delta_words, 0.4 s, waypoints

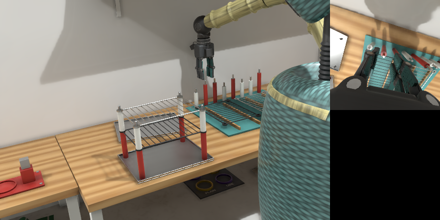R 154 485 1696, 1 100 1, 91 -1 40, 39. Base. Camera 651, -3 36 93, 100 8 0

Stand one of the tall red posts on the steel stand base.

R down 59 near 1 B500500500
